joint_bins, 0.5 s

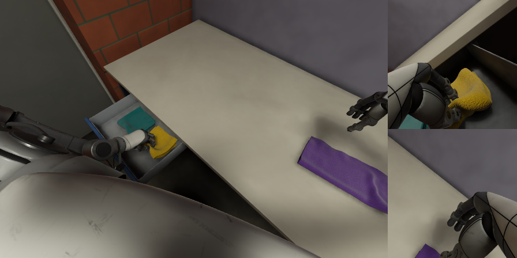R joints 72 87 -74 117 -118 57 -108, 571 -324 1017, 3 10 -99, 98 -20 1, 46, tips 14 20 134, 25 82 135, 6 82 135, -11 82 131. L joints 16 84 -88 114 -71 -34 137, 348 343 746, 23 -10 -97, -89 38 -25, 6, tips 17 -42 134, 26 -63 135, 7 -64 136, -11 -58 132. Torso joints 746. Base. Head 22 58. Camera 117 26 1430, 49 20 -85, 37 -93 0

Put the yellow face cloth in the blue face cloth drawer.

128 128 128 128 128 128 128 111 128 128 128 128 128 128 128 128 128 128 128 128 130 126 124 127 147 135 112 0 128 129 128 128 128 128 128 128 128 128 128 128 128 128 128 128 128 128
